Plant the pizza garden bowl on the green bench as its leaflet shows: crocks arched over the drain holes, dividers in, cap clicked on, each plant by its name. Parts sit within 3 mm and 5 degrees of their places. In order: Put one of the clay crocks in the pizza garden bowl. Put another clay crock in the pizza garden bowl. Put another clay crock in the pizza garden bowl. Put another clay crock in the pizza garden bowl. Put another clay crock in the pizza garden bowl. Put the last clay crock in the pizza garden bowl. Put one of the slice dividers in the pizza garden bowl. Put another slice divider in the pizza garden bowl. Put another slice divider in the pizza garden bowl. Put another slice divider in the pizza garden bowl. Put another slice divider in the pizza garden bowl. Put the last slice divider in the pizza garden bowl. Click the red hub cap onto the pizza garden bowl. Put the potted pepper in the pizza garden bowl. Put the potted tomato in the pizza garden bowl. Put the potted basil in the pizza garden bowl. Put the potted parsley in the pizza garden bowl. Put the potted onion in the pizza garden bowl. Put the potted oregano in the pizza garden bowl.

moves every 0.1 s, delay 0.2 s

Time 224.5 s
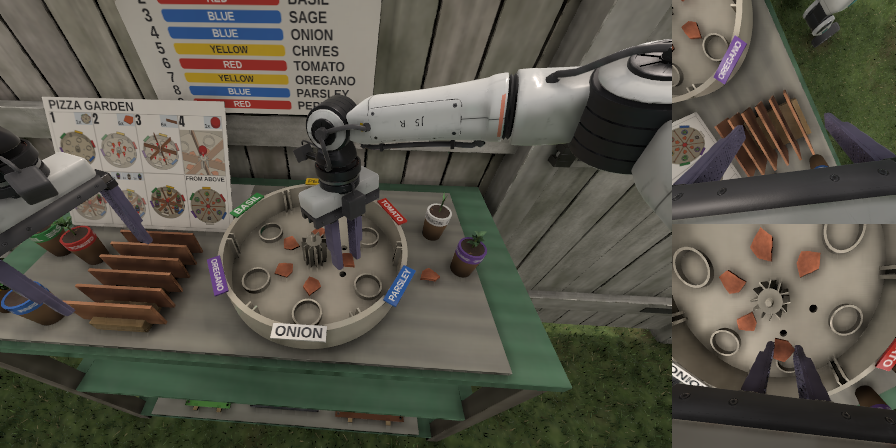C547 R504614328509599488580500561032e563528305 L411592306500600500465500406128e372516242 E495546

hold
hold
R501500500
R501501500
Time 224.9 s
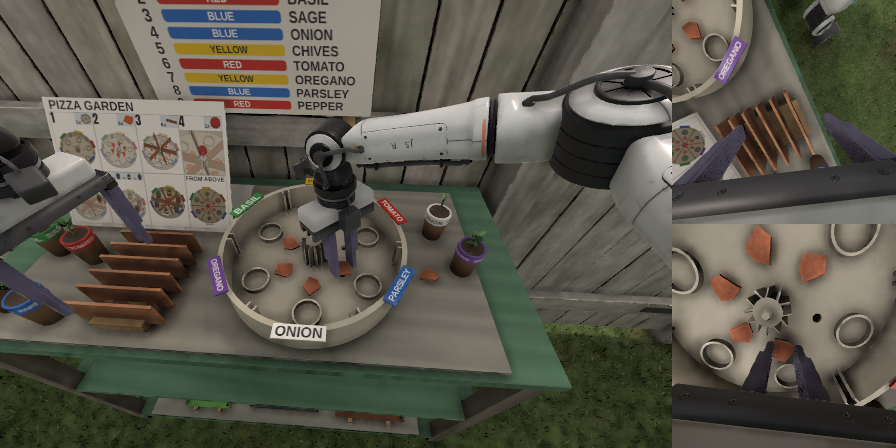C547 R504619329508599489580500561032e563530305 L411592307500600500465500406128e372516242 E495546

R501505500
R500508500500501500500
R500509500
R500508500
hold
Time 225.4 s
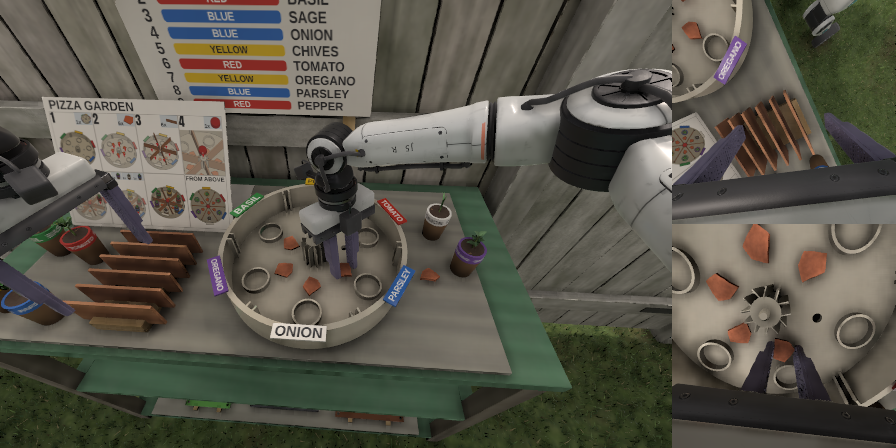C547 R504622329508599489580500560032e563531305 L411592306500600500465500406128e372516242 E495546

hold
hold
R500500500500500500518
hold
hold
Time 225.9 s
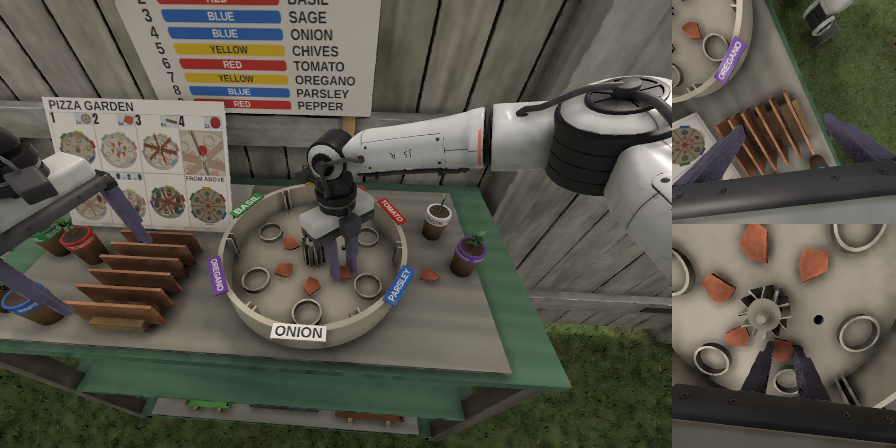C547 R504623329508599489580500560032e562532305 L411592306500600500465500406128e372516242 E495546

hold
hold
hold
hold
hold
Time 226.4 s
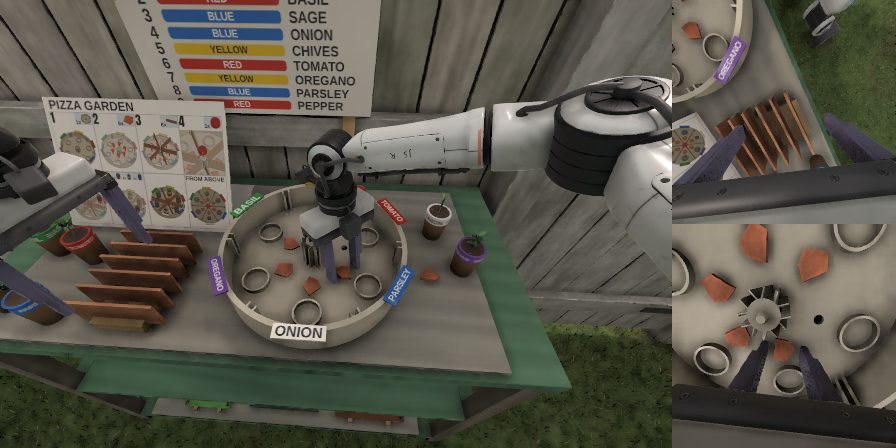C547 R504623329508599489580500560050e562532305 L411592306500600500465500406128e372516242 E495546

R501487500e501488499
R503473500500499500500e505481498
R509464501500497501500
R518464501501493501500
R531470501502489501500
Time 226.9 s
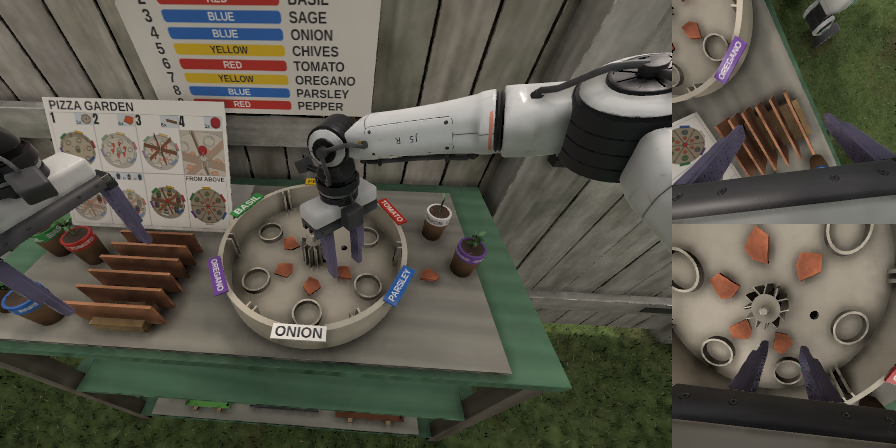C547 R506613329508599490579500562050e566526304 L411592306500600500465500406128e372516242 E495546

R541478501502485502500
R546487502502483503500
R547493502502483503500
R547497502502483503500
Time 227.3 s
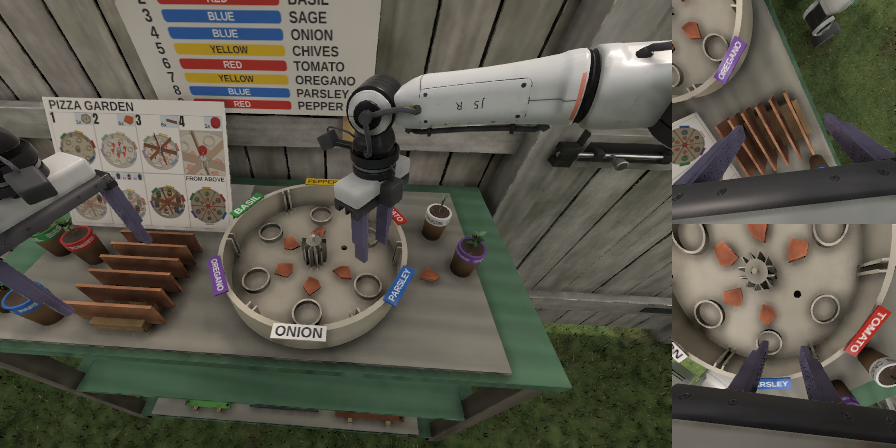C547 R525603330505600496562500579050e584520300 L411592307500600500465500406128e372516242 E495546

R546499502501483503500
R543502501501484502500e536503480
R537505501501487502500e530503481
R525510501501491502500
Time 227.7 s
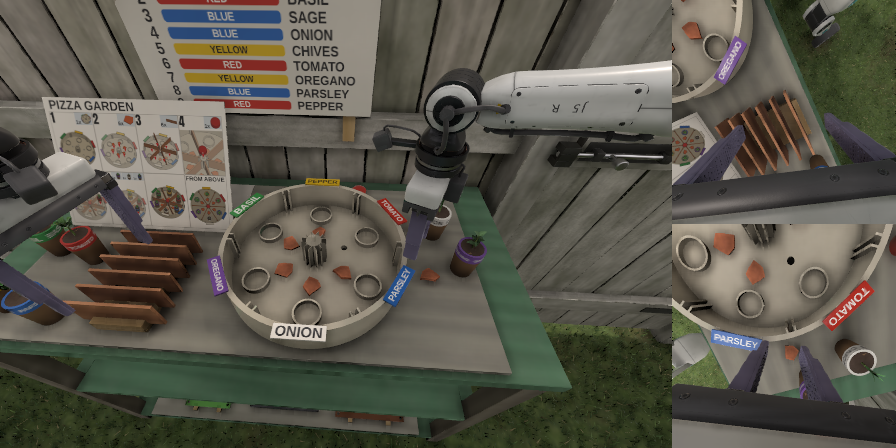C547 R544603331501600499540500592050e603521291 L411592307500600500465500406128e372516242 E495546

R515513500500494501500
R507509500
hold
hold
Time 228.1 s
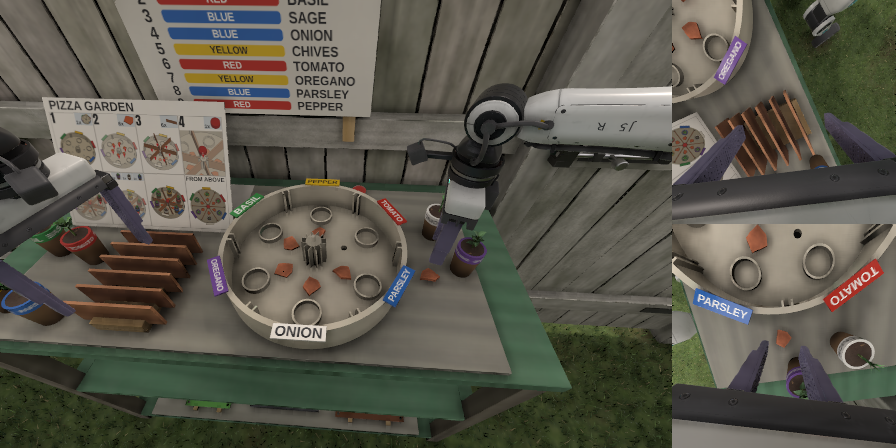C547 R550607331500600500533500594050e609523287 L411592306500600500465500406128e372516242 E495546

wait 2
R500510500
R500521500500499500500
R500529501
R500532501
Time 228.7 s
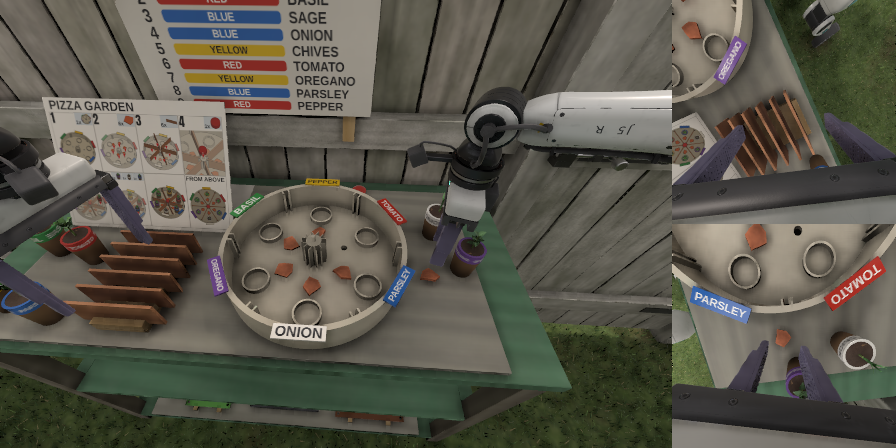C547 R550610331500600500533500594050e609525288 L411592307500600500465500406128e372516242 E495546

R500531500
R500526500501500500500
R500520500
R500514500
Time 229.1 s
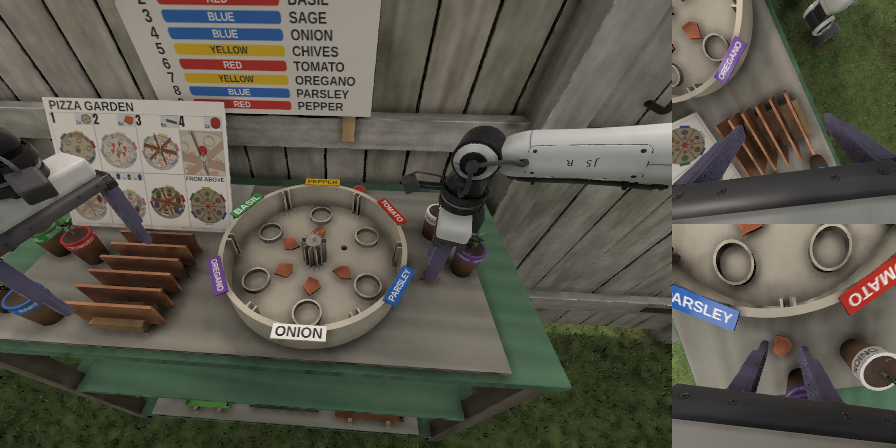C547 R550624331500600500533500595050e607531290 L411592306500600500465500406128e372516242 E495546

R500507500
hold
R500500500
hold
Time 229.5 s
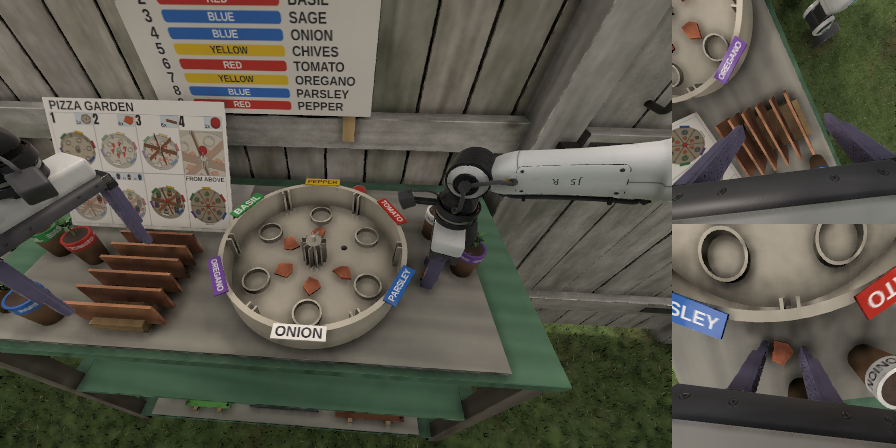C547 R550628331500600500533500595050e607533291 L411592306500600500465500406128e372516242 E495546

R500500500500500500460
R500500500500500500460
R500500500500500500460
hold
R500500500500500500467
hold
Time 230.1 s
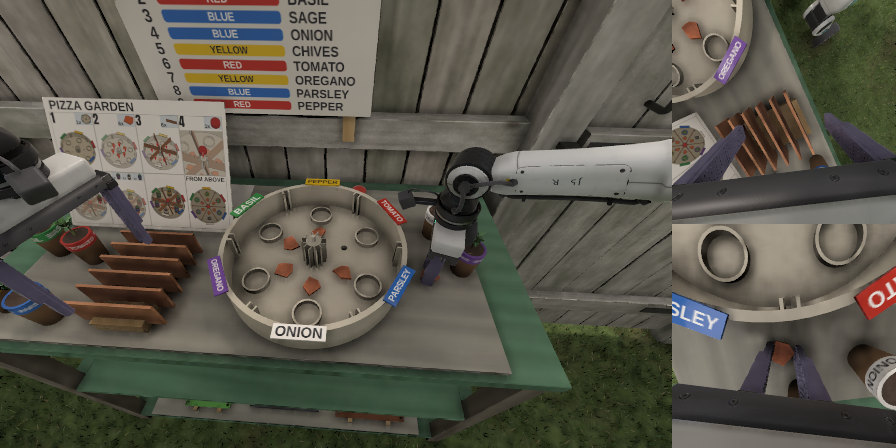C547 R550628331500600500532500595032e607533291 L411592306500600500465500406128e372516242 E495546

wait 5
R500486500
R499471501e502485497
R495459502500499500500e499479498
R491455503499497500500
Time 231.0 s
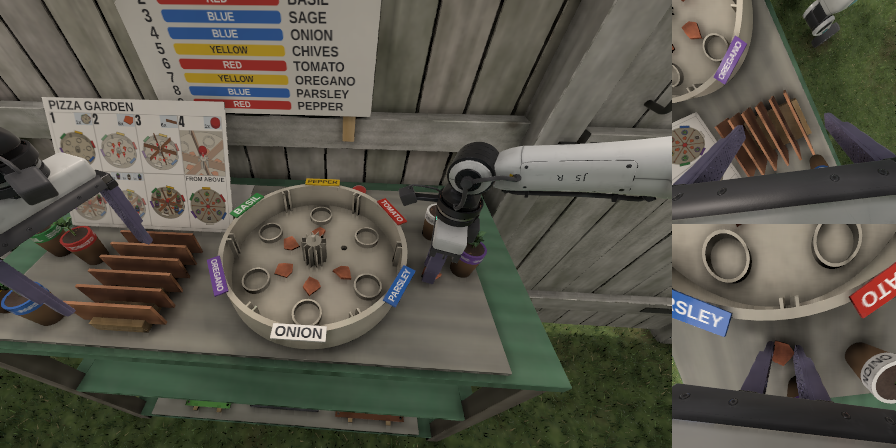C547 R550622331500600501533500595032e608530290 L411592306500600500465500406128e372516242 E495546

R481458506499494500500
R471466510500491500500
R461478513500487499500
R454488516500485500500
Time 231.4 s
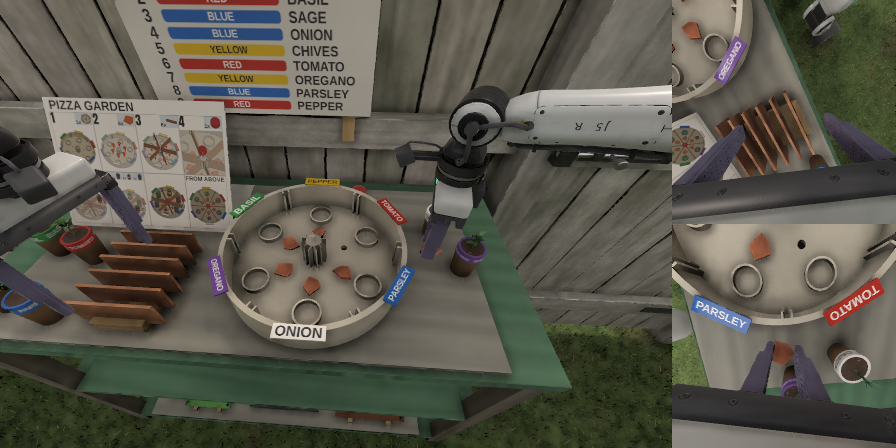C547 R542604334500600500524500597032e602522292 L411592307500600500465500406128e372516242 E495546

R451499516500485500500
R451507517501485500500
R452514517501485501500
R455519516501486501500e455512512
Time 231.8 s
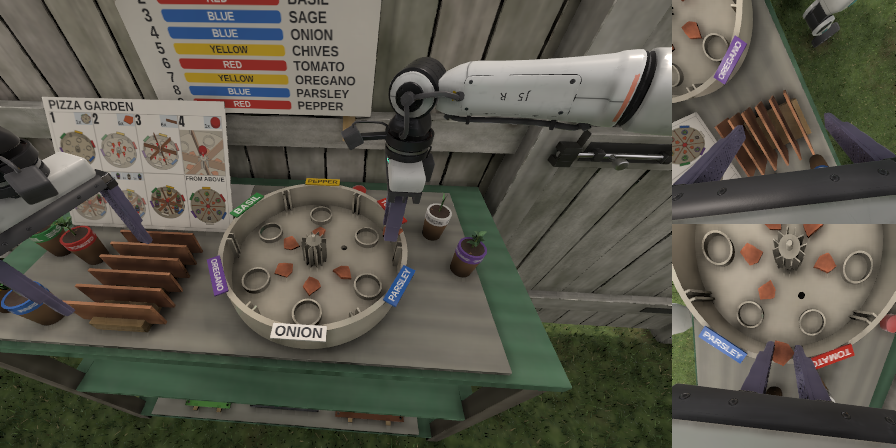C547 R518603342501600499498501600032e583523301 L411592306500600500465500406128e372516242 E495546

R463526513501488501500
R473531510501491500500
R486530506501495500500
R494524503
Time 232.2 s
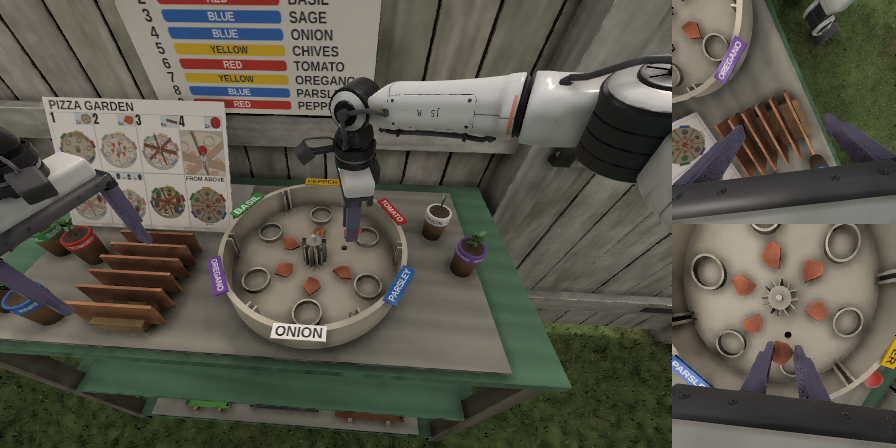C547 R504613346501600499483501599032e565530305 L411592307500600500465500406128e372516242 E495546

R499514501
hold
hold
hold
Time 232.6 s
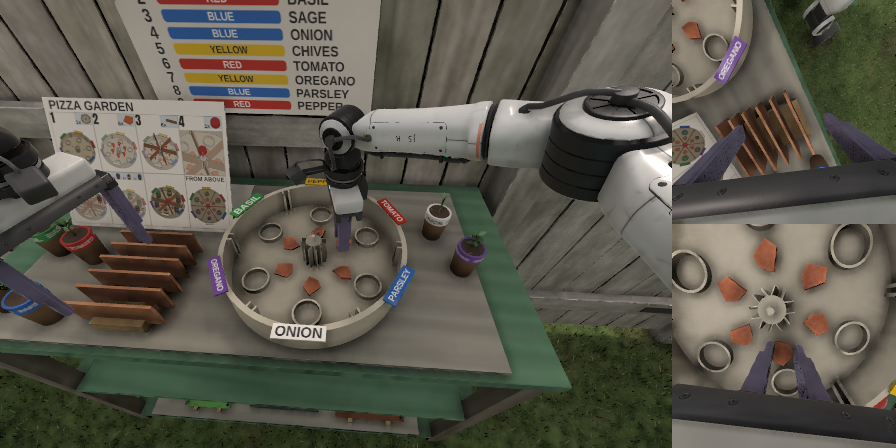C547 R503620346500600500482500598032e563534305 L411592306500600500465500406128e372516242 E495546

R501504501500501500500
R501509501500502500500
R501510500
R500507500
R500504500
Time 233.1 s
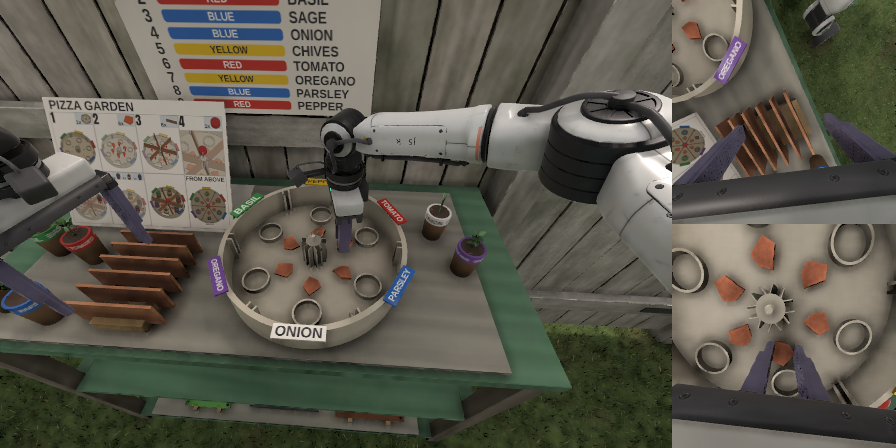C547 R503622347500600500483500599032e563536305 L411592306500600500465500406128e372516242 E495546

hold
hold
hold
R500500500500500500517
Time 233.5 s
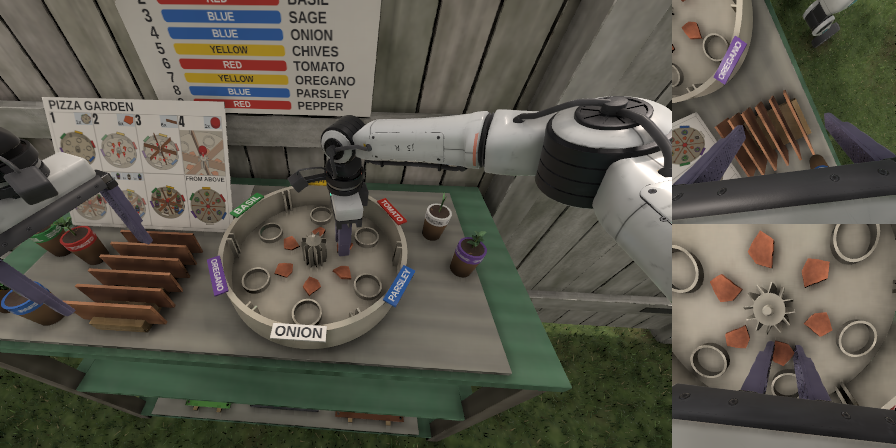C547 R503624347500600500483500599032e562536305 L411592306500600500465500406128e372516242 E495546

hold
hold
hold
hold
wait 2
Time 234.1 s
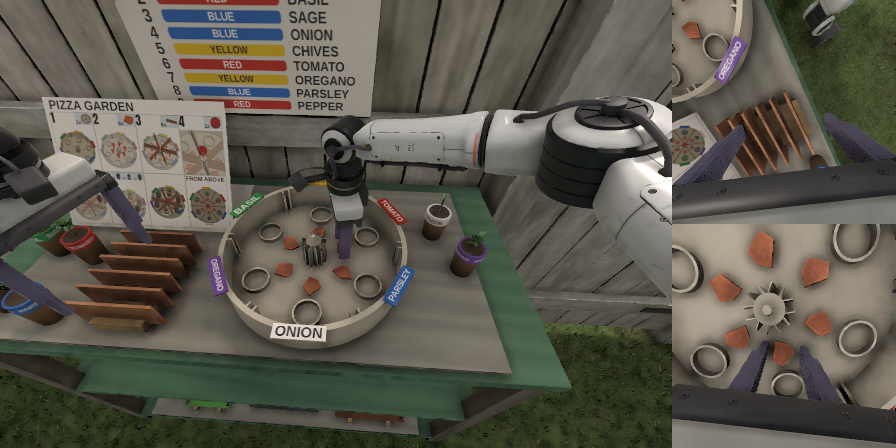C547 R503624347500600500483500599049e562536305 L411592306500600500465500406128e372516242 E495546

hold
R501487501500501500500 L495502498500496500460
R504474501500502500500 L490505495500491500460
R514466504500507500500 L485508492500486500460e492514488
R524465506500512500500 L483511492500484500460e491516486
R531469508500516500500 L484518493500485500460
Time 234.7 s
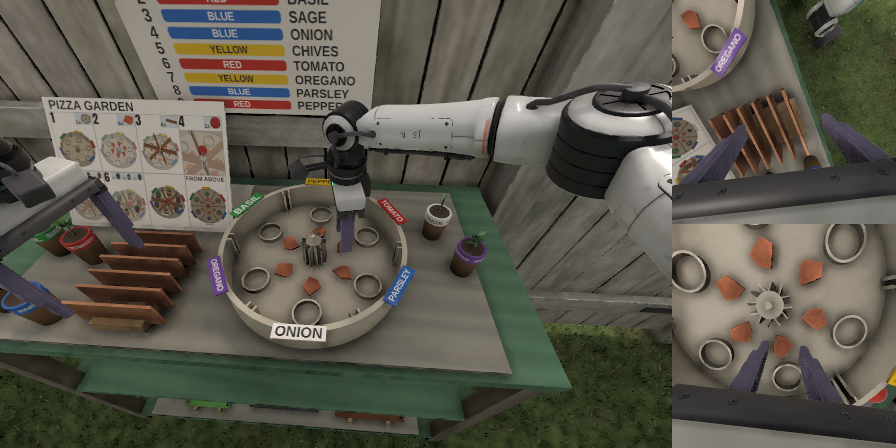C547 R506614348500600500488500599049e566531305 L407594305500600500477500403099e370519239 E495546

R533475509499518500500 L486524494500488500460
R534480509499518500500 L491526496500492500463
R535483510500518500500 L496522498
R535485509500518500500 L499512499
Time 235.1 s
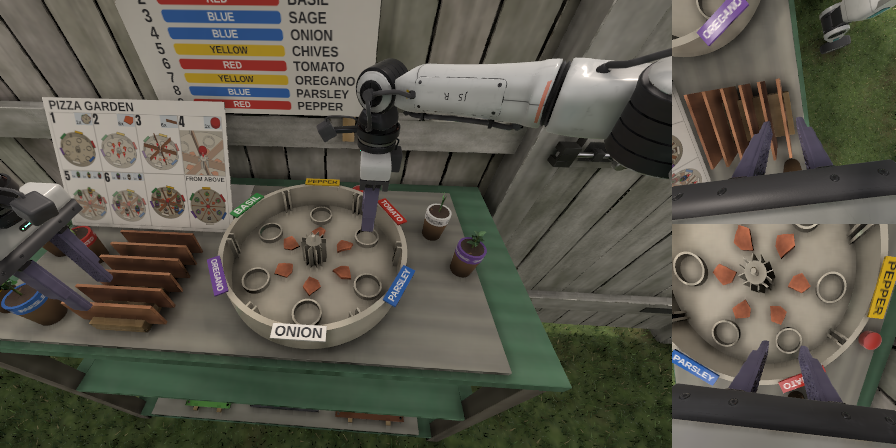C547 R520603352500600500514500599049e577525303 L401604302500600500496500400022e368525235 E495546

R535486509500517500500 L500504500
R534486509500517499500
R534487509499518499500
R534487510499518500500e512493494
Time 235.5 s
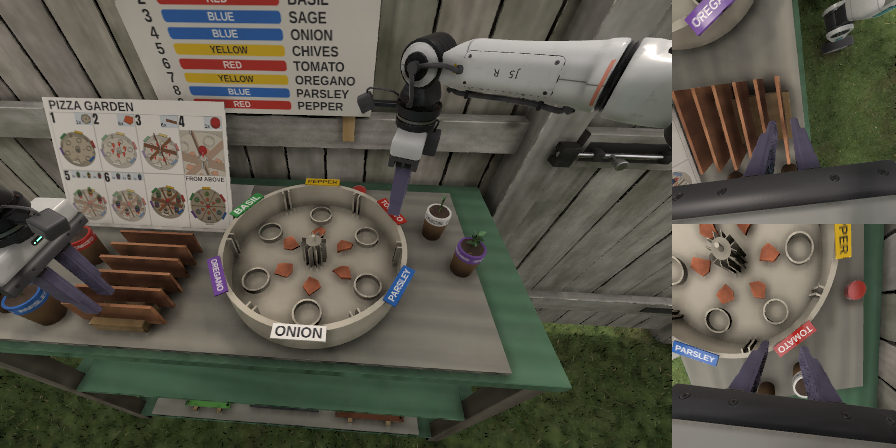C547 R537595356500600500543500590049e585522300 L401607302500600500496500400022e368526235 E495546

R535486510500518500500e512492494
R534486509500518500500
R534487509500517499500
R531488508500516499500
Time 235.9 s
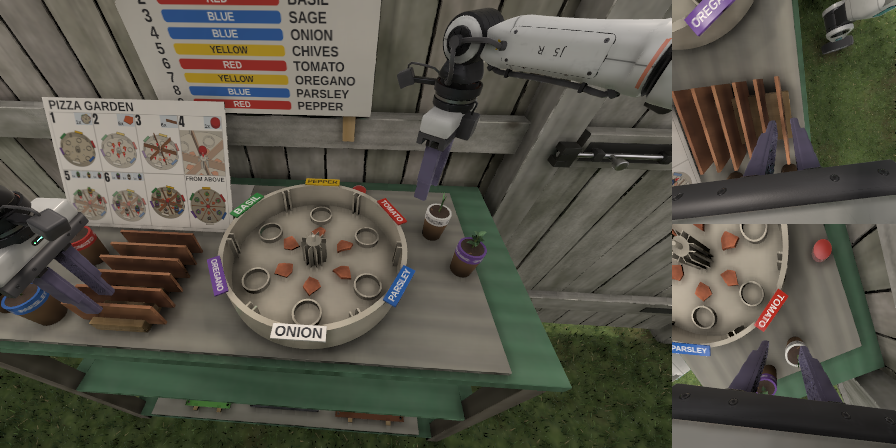C547 R552589361499600500566501575049e591520297 L401607302500600500496500400022e368526235 E495546

R527489508500514500500
R522491506500511500500
R517494505500509499500
R509497502500505499500
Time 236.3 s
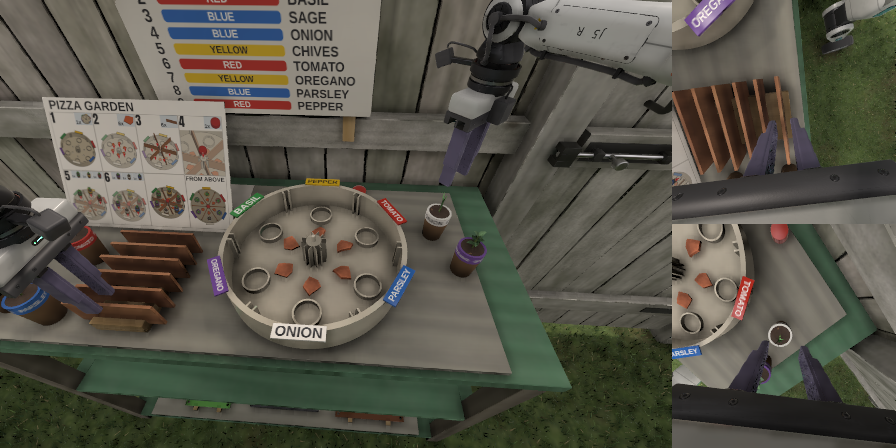C547 R563585364499600500580501560049e594519296 L401607302500600500496500400022e368526235 E495546

R502499501
hold
R500500500
L500501500
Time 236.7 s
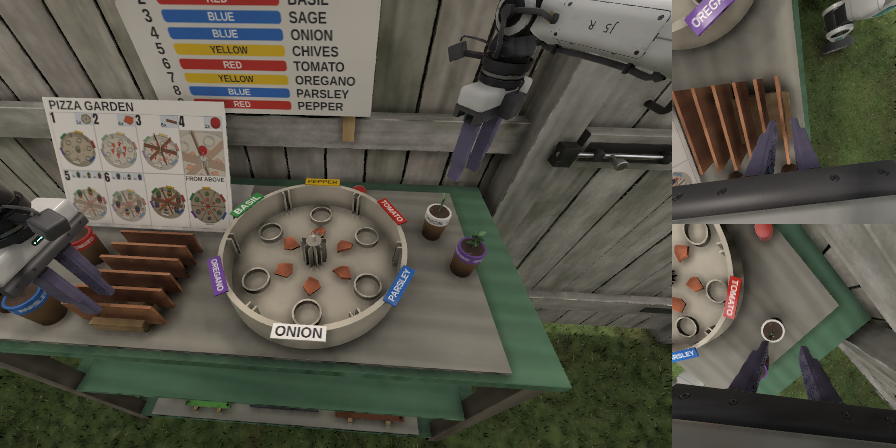C547 R565584364500600500581500558049e594518296 L401607302500600500496500400022e368526235 E495546

L499508501
L498516502
L499521502500501500500
L499521501e500510504
L500516500e500510503
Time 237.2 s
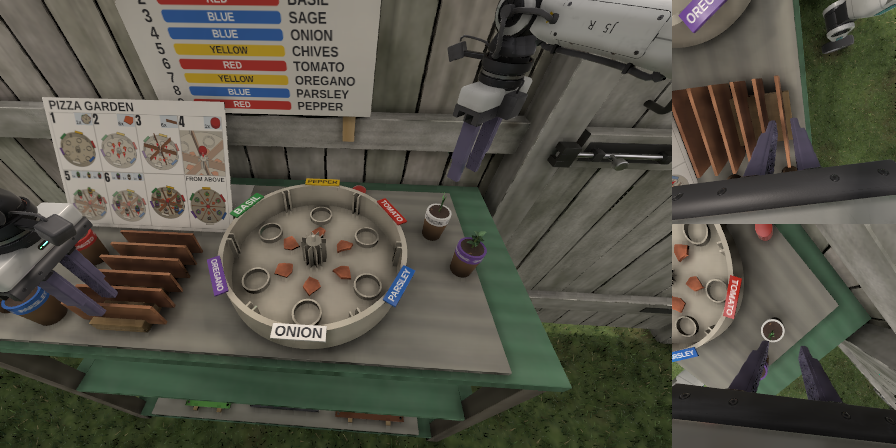C547 R565584364500600500581500558049e594518296 L400612302500600500496500400022e368527237 E495546

L500512500e500508502
L500506500
hold
hold
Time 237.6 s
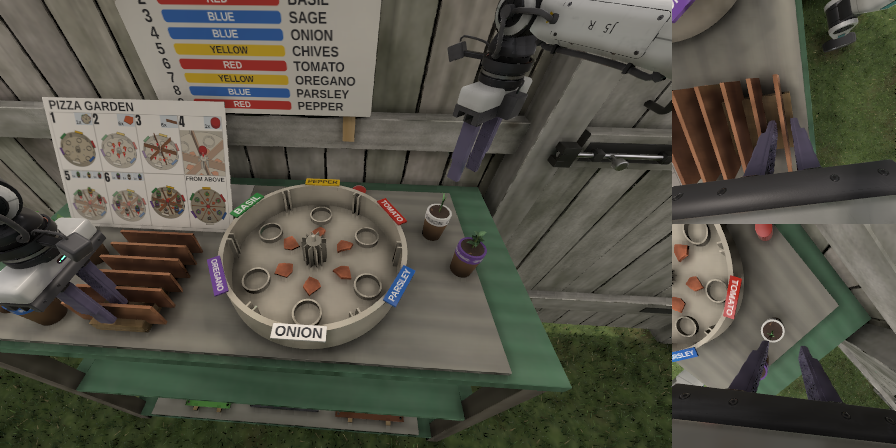C547 R565584364500600500581500558049e594518296 L400618302500600500495500400022e368530237 E495546

hold
L500500500500500500478
hold
hold
hold
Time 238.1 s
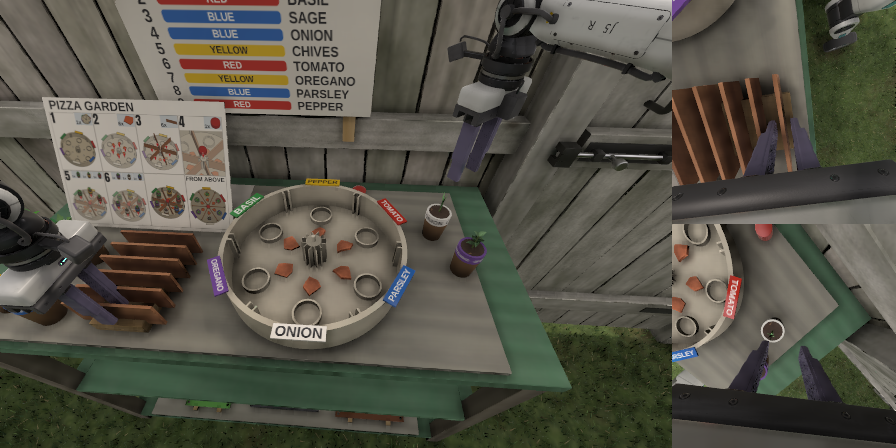C547 R565585364500600500581500558049e594518296 L400618302500600500495500400022e368530237 E495546

hold
hold
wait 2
L500487500
L501473500
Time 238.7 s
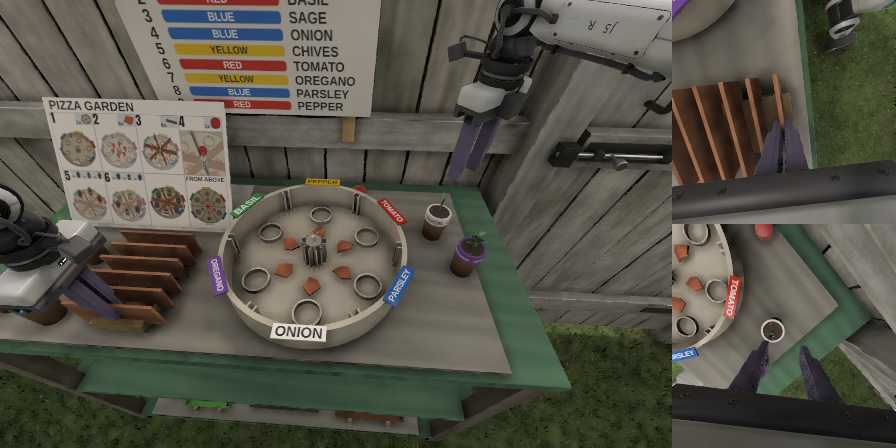C547 R565585364500600500581500558049e594518296 L400618302500600500495500400005e368530237 E495546

L503466501500499500500
L507465501500497500500
L518469503499493500500
L530475506499488500500e509483519
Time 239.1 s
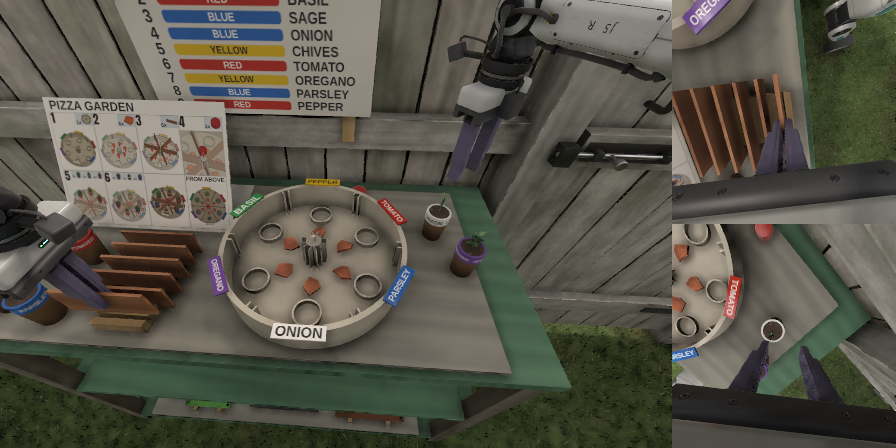C547 R565585364500600500581500558049e594518296 L402605302500600501497501400005e368528235 E495546

L539481508500485500500
L543486508500483500500
L544491508500482500500
L544493509500482499500
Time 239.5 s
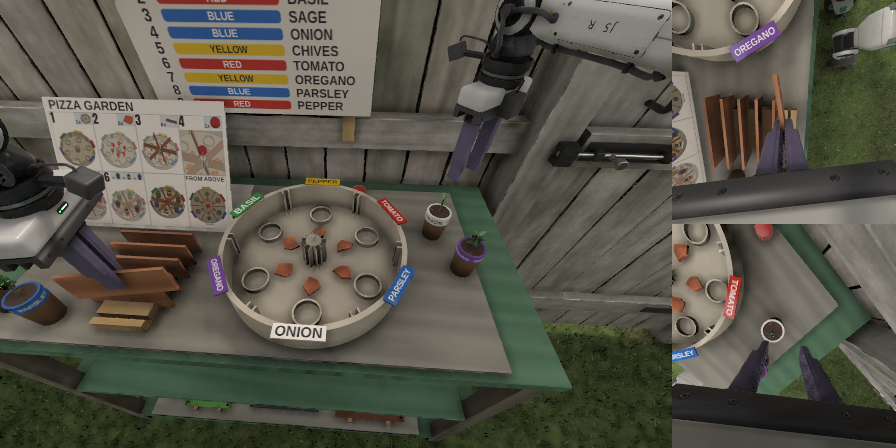C547 R565584364500600500581500558049e594518296 L417596306499600500519500402005e373521246 E495546

L544494508500482499500
L544494508500482499500e524486528
L544493508500483499500e527484527
L544493509501483500500
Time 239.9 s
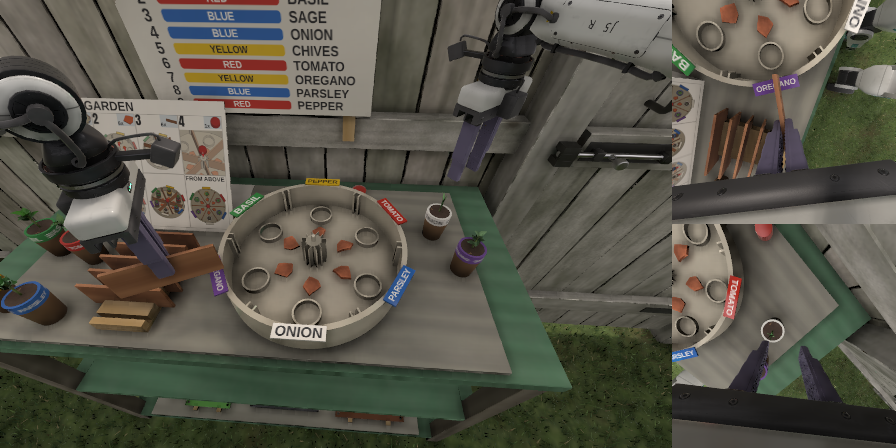C547 R565584364500600500581500558049e594518296 L439592310500600500548500412005e382515259 E495546

L544494509501482500500
L544494508500482499500
L543496508500482499500
L542500508500483500500
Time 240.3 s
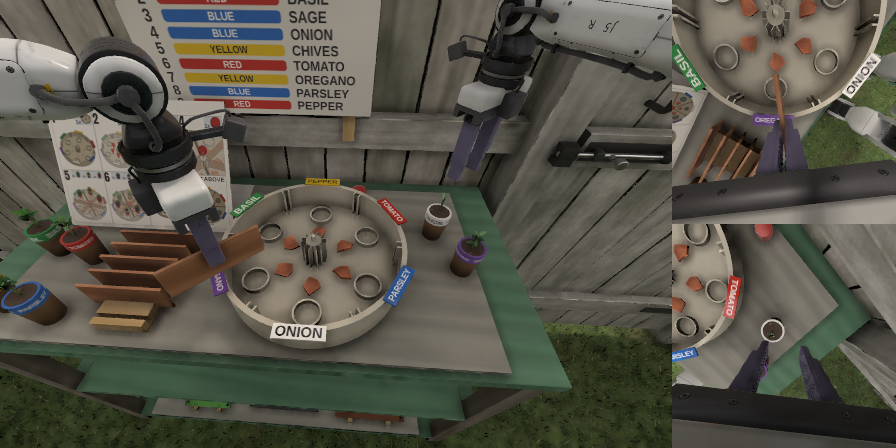C547 R565584364500600500581500558049e594518296 L456590314500600500567500426005e396510271 E495546

L538505507501485500500
L532511506501488499500
L520516504501492499500
L509518502500496500500e509504506
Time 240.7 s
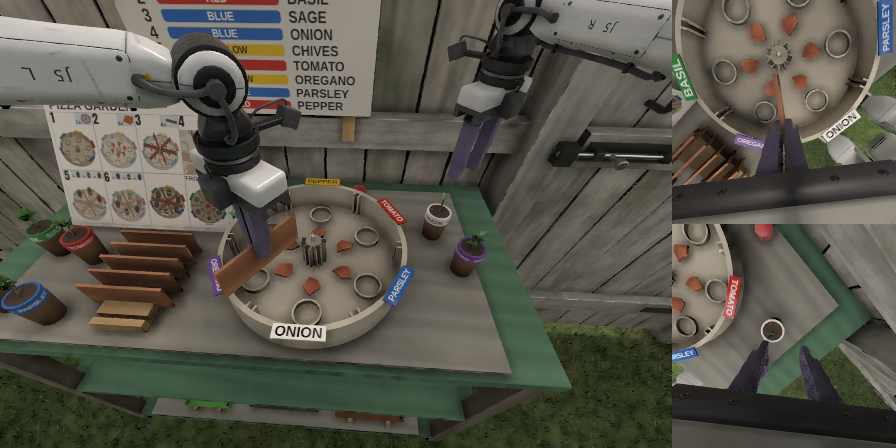C547 R565584364500600500581500558049e594518296 L472592317500600500582500443005e409509280 E495546

L503511501
hold
L500500500
hold
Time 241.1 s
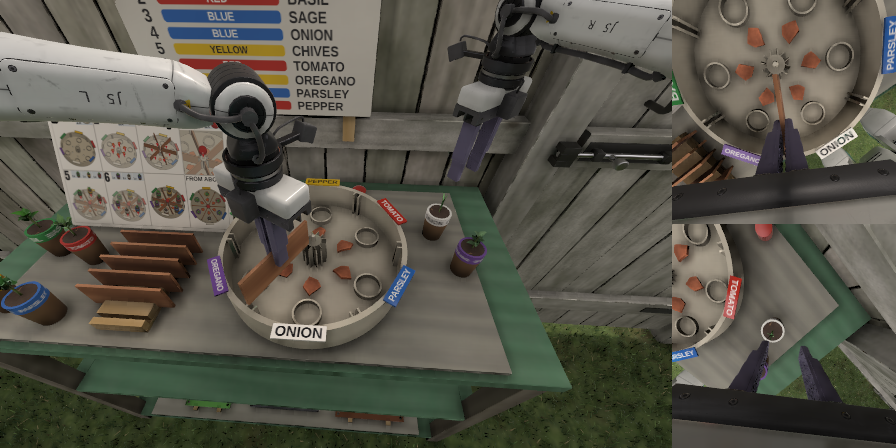C547 R565584364500600500581500558049e594518296 L475597318500600500584500446005e412511282 E495546

hold
L499503500
L499505500
L499506500
L499506500
L500508499
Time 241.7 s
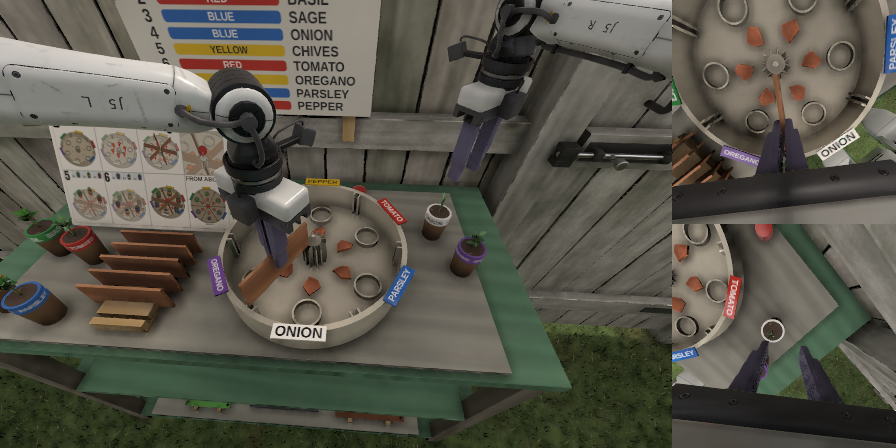C547 R565584364500600500581500558049e594518296 L475599318500600500584500446005e412512282 E495546

L500509499
L500513500
L500517501
L500520501
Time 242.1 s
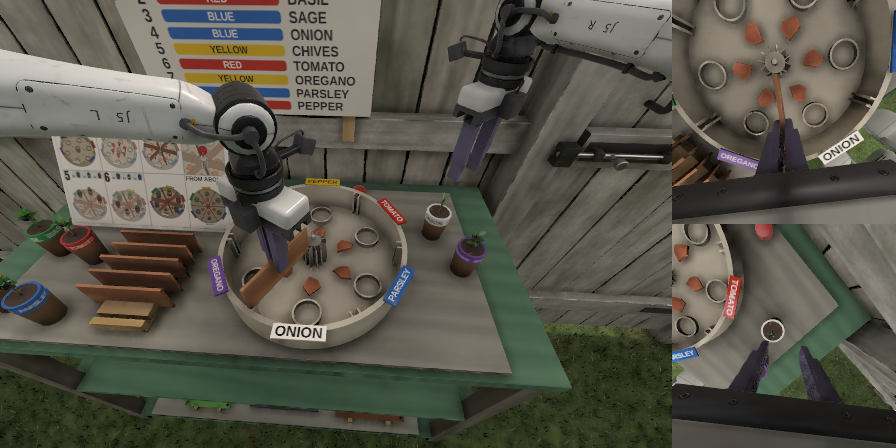C547 R565584364500600500581500558049e594518296 L475603317500600500584500446005e412514283 E495546

L500520501501500499500
L500519500
L500516500
L500512500
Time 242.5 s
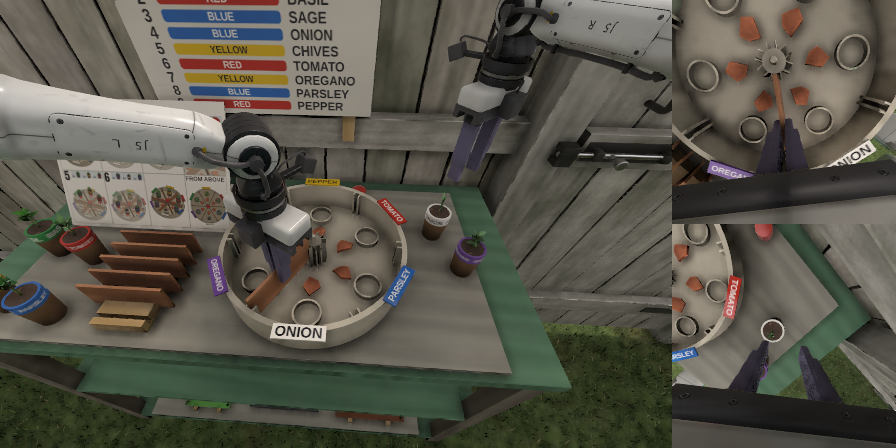C547 R565584364500600500581500558049e594518296 L475613318500600501584500446005e412518284 E495546

L500507500
L500504500
hold
hold
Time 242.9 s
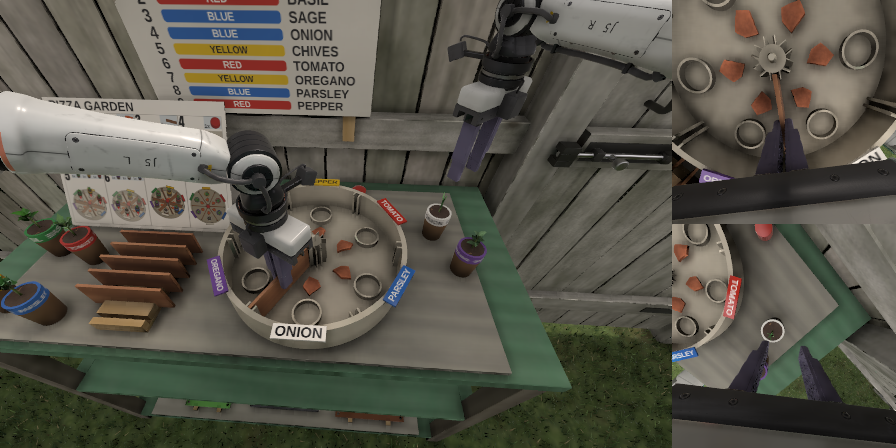C547 R565584364500600500581500558049e594518296 L475616318500600501584500446005e413520285 E495546

L500500500500500500517
hold
hold
hold
hold
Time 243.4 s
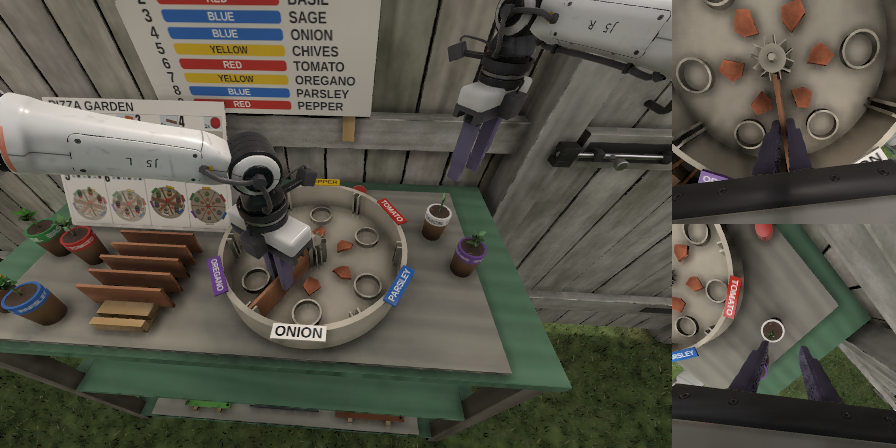C547 R565584364500600500581500558049e594518296 L475616318500600500584500446022e413520285 E495546

hold
L500488500
L499476500
L496471500500502500500
L490474500500504500500
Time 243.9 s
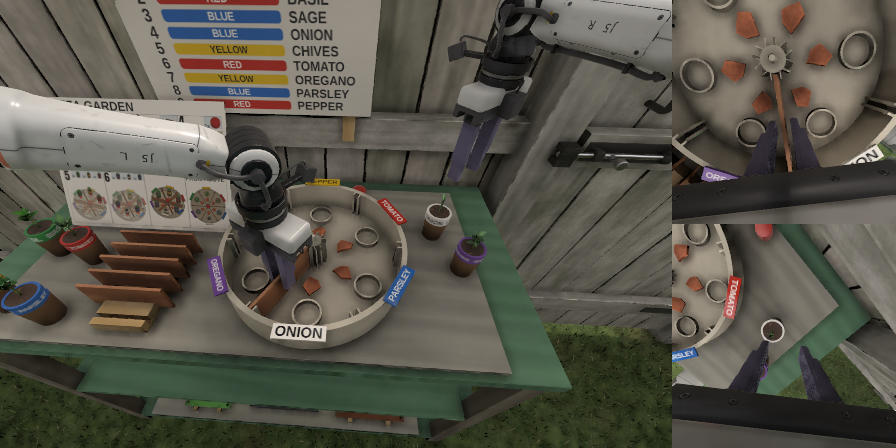C547 R565584364500600500581500558049e594518296 L474609317500600501584500446022e412518284 E495546

L478481501500508500500e482490488
L467488501500513500500e473495484
L460493502501516499500e468500481
L457497502501517499500
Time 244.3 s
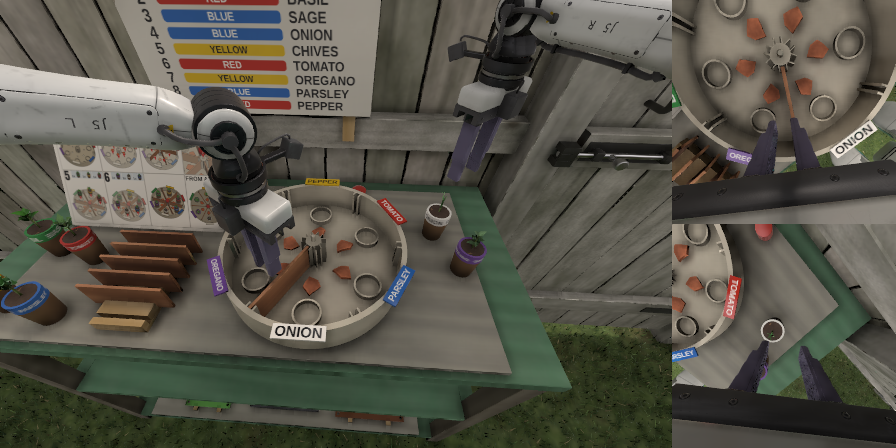C547 R565584364500600500581500558049e594518296 L465602318501600501577500436022e404514278 E495546

L456499502501517499500
L456500501500517499500
L456501501500517499500
L456501502501517500500
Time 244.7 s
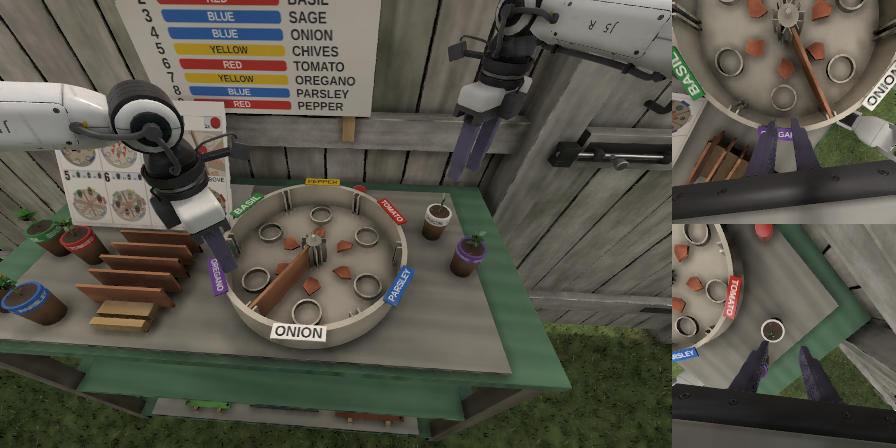C547 R565584364500600500581500558049e594518296 L446601318504600502558500418022e389517268 E495546

L456501502501517500500
L456501501500517499500e481505477
L456501501500518499500
L456500502500518499500
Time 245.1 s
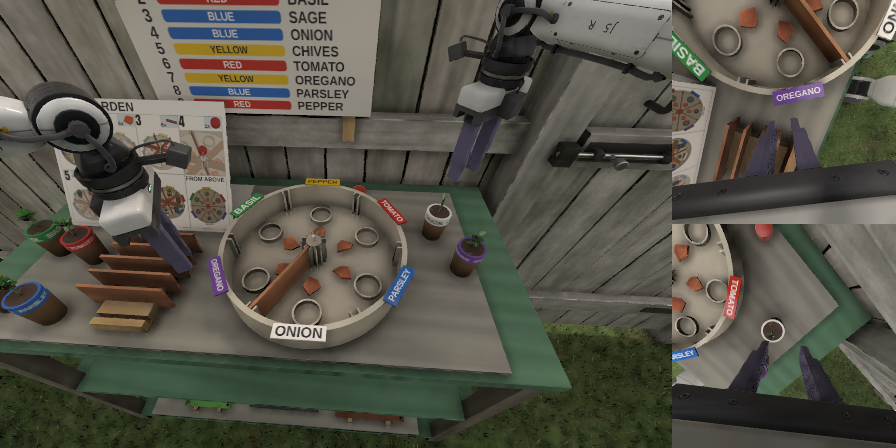C547 R565584364500600500581500558049e594518296 L427601318506600502535500406022e379520258 E495546

L457501501500517499500
L459501501500516500500
L464503501500514500500
L471506501500512500500
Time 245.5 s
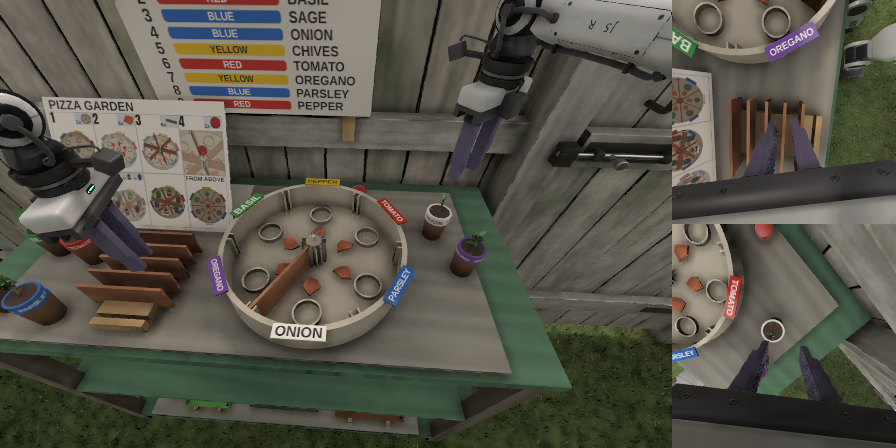C547 R565584364500600500581500558049e594518296 L408601319508600501509500400022e374524250 E495546

L481511501500508500500
L490513500500504500500
L497510500
hold
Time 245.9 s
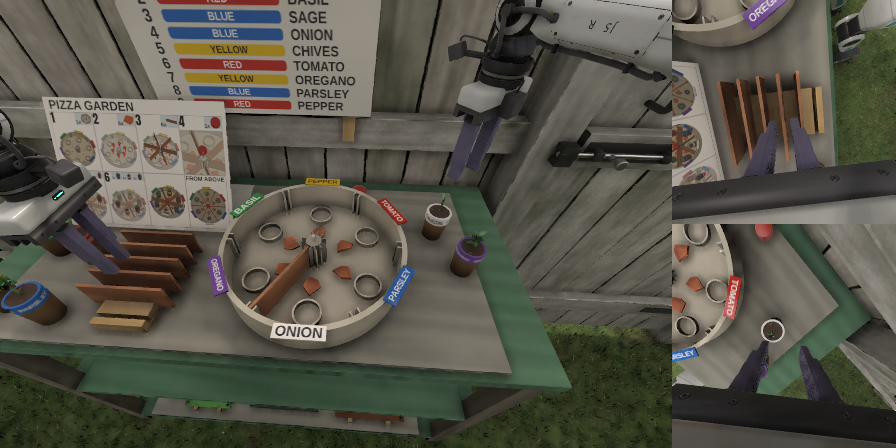C547 R565584364500600500581500558049e594518296 L399606319509600499496499400022e372527248 E495546

hold
hold
L499508501
L498517502
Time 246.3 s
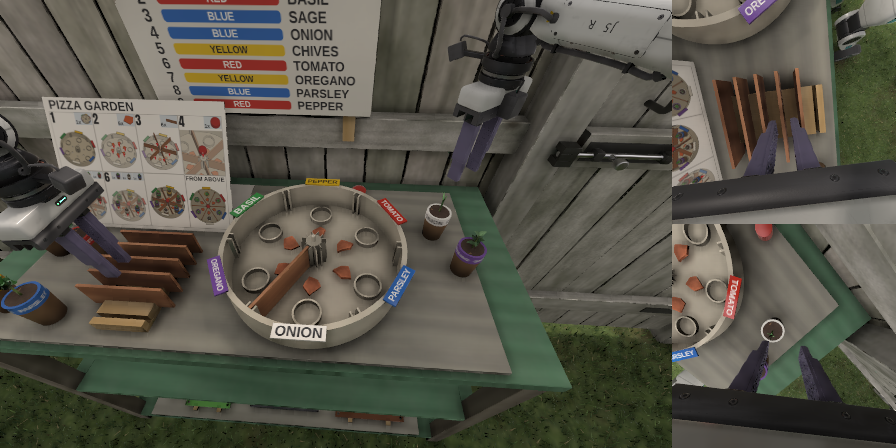C547 R565584364500600500581500558049e594518296 L399607319509600499496500400022e372527248 E495546

L499521501500501500500
L500520500e501502502
L500517500501500500500
L500512501
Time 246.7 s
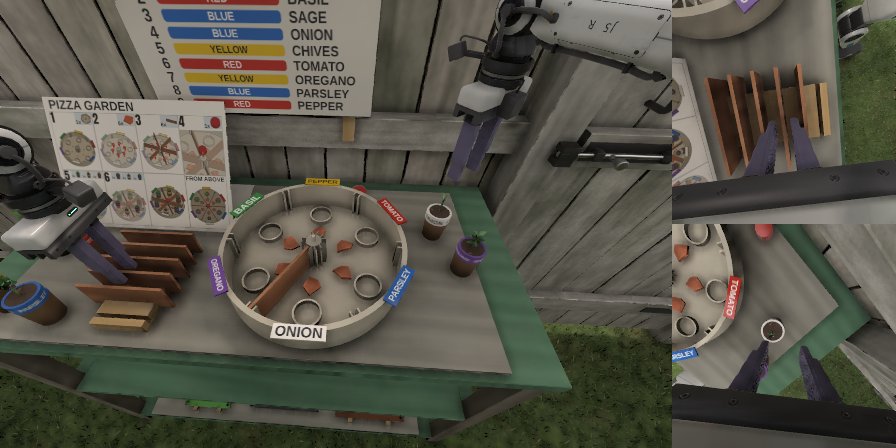C547 R565584364500600500581500558049e594518296 L399615319509600499495499400022e373529250 E495546

L500506500
hold
L500500500
hold
